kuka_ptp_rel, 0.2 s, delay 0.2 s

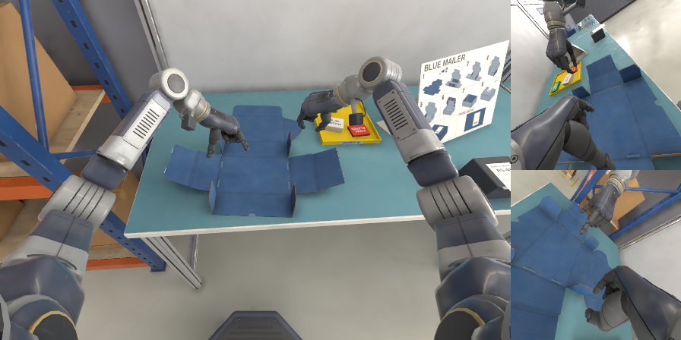R joints 30 67 -51 59 75 -77 -62, 644 -168 1042, 21 -5 -98, 28 96 1, 17, tips 15 24 124, 15 70 125, 6 44 74, -10 40 66, -21 39 60. L joints 24 64 -54 64 78 -85 -44, 566 81 1020, -10 0 -100, -27 96 3, 68, tips 15 10 124, 15 -103 125, 6 -44 74, -10 -40 66, -21 -39 60. Torso joints 654. Base. Head 0 52. Camera 111 0 1509, 62 0 -79, 0 -100 0

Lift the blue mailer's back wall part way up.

R: PTP_REL {A1 -1.65, A2 0.04, A3 -0.07, A4 -1.66, A5 -0.42, A6 1.22, A7 -0.93}
R: GRIP(17.3)
L: PTP_REL {A1 -2.55, A2 -2.90, A3 -0.78, A4 -2.57, A5 -1.93, A6 4.01, A7 -1.39}
L: GRIP(67.8)
